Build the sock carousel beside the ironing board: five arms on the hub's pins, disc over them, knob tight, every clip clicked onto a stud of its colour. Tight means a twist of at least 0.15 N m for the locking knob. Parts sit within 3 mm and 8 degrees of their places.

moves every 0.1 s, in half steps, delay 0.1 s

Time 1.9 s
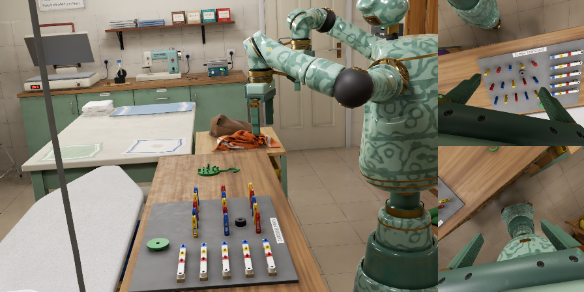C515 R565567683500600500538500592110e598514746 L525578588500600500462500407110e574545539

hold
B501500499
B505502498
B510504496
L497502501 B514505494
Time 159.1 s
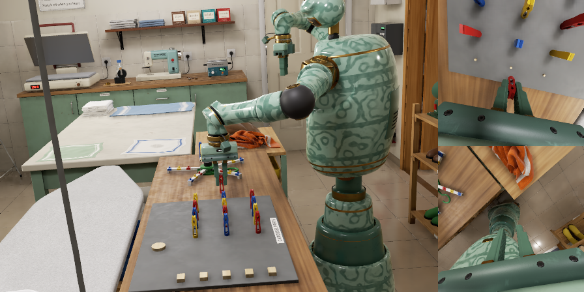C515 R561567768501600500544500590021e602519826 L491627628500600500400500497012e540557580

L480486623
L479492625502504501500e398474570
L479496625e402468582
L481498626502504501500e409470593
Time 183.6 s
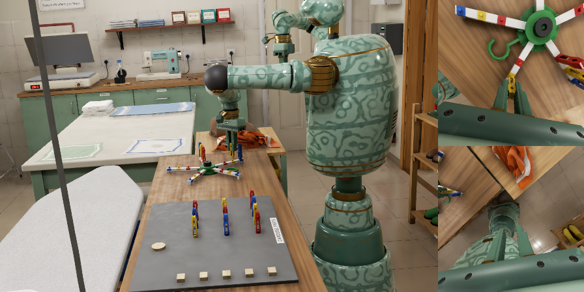C515 R561567768501600500544500590021e602519826 L504632720500600500427500568012e494551652

L500508500500516500500
L500508500500528500500
L501508498500534500500
L501508498500534500500
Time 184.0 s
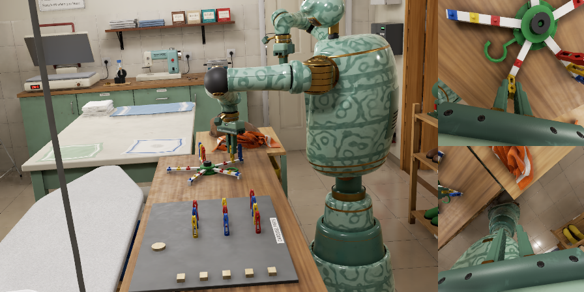C515 R561567768501600500544500590021e602519826 L504634720500600500437500578012e494553652

L501510498500522500500
L501516498
L501520498
L501524498
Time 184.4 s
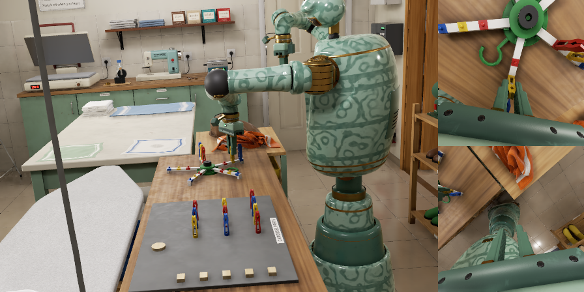C515 R561567768501600500544500590021e602519826 L504634720500600500448499585012e494554652

hold
hold
L501516498
L501506498
L501498498
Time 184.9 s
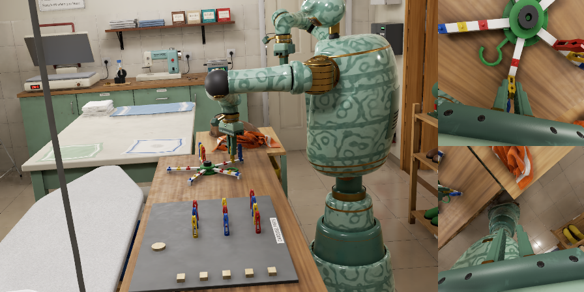C515 R561567768501600500544500590021e602519826 L504634720500600500448499585012e494554652

L501492498
hold
hold
hold
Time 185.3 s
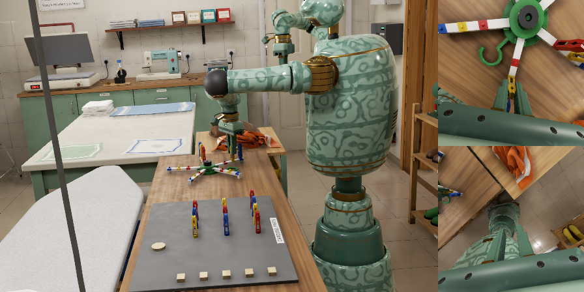C515 R561567768501600500544500590021e602519826 L504633720501600500448500585012e494554652

hold
L500502500
L500504500
hold
L500500500
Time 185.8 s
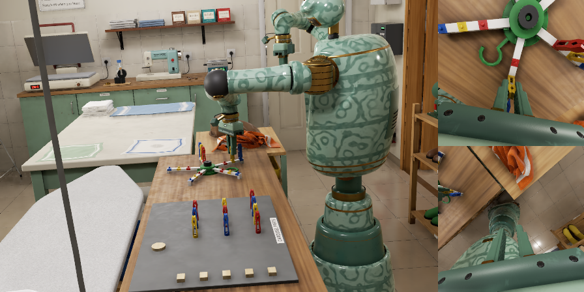C515 R561567768501600500544500590021e602519826 L504634720500600500448500585012e494554652

hold
hold
L501500498500500500521
hold
hold
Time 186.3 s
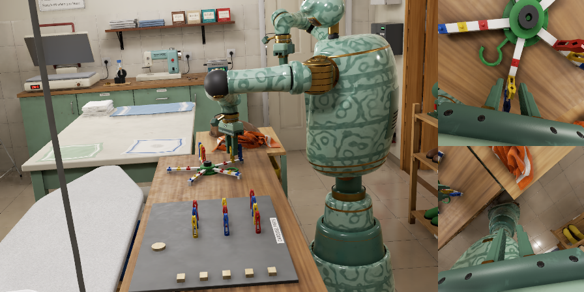C515 R561567768501600500544500590021e602519826 L504634720500600500448500585033e494554652

hold
L500494500
L500484500
L502466501
L502444501
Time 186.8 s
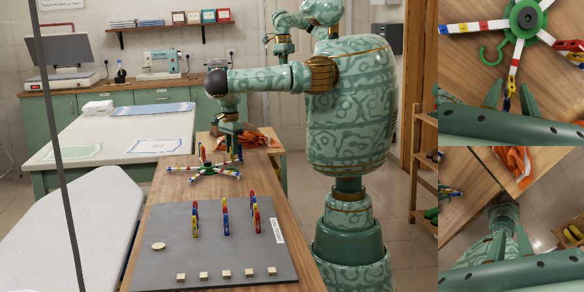C515 R560567768501600500544500590021e602519826 L504632720500600500448500585033e494552651

L497426486500498500500
L491416463500492500500
L482426431500482500500
L475452398498474499500
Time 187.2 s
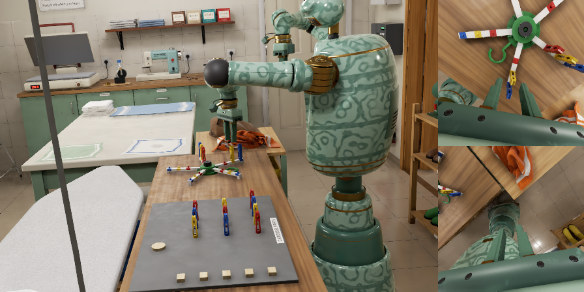C515 R561567768501600500544500590021e602519826 L502616715500600501444499583033e496542641

L474474378498470499500
L478488372498468499500
L484494370498466499500
L491500370498468499500
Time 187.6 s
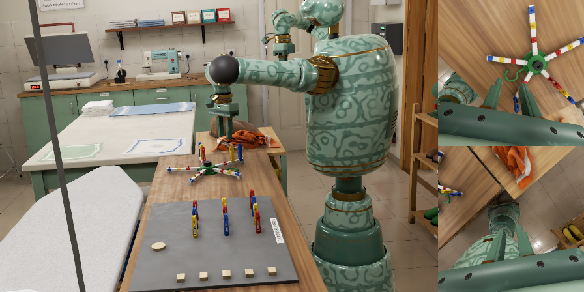C515 R560567768501600500544500590021e602519827 L497610689500600501427499568033e505542614

L497502372498468499500
L503502373498466499500
L512502372498466499500
L518502373498468499500
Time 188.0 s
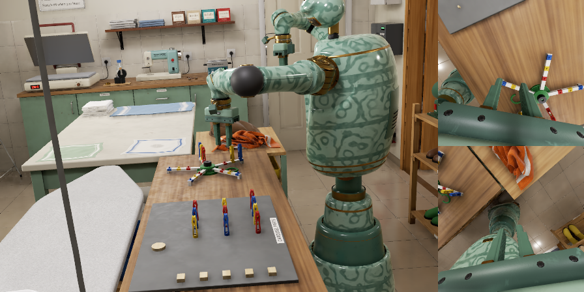C515 R560567768501600500544500590021e602519827 L496610661500600501412499548033e524550590

L524502375497468498500
L531504375496468500500e622568441
L537508376497468501500e629570455
L543512378498466499500e631562470
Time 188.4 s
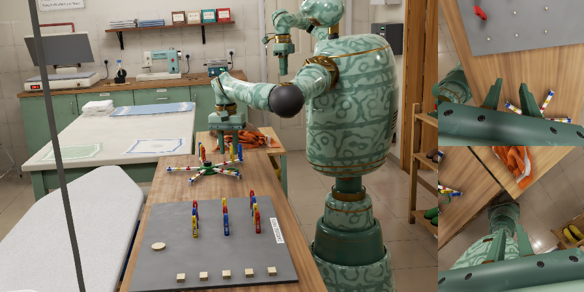C515 R560567768501600500544500590021e602519827 L502611634499600501403499525033e551564576

L547522383497468498500e624548485
L548536393497472498500e615548498
L541546415497478498500e593544508
L530552443498484499500e562540514
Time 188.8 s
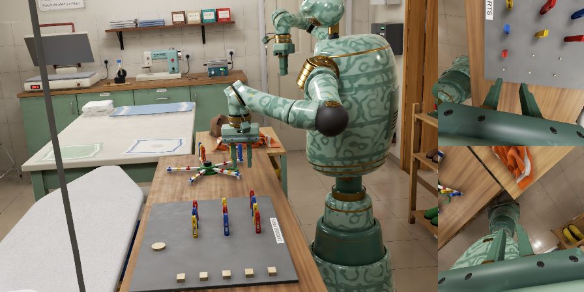C515 R561567768501600500544500590021e602519827 L511616611499600501400499504033e576575576

L518548469498492499500e537530512
L509534487e518522509
L503518495
L501508498
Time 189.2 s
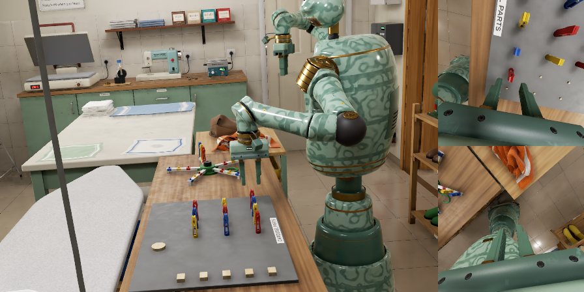C515 R561567768501600500544500590021e602519826 L514625605500600500400500498033e581581578

hold
hold
hold
L500510500500498500500
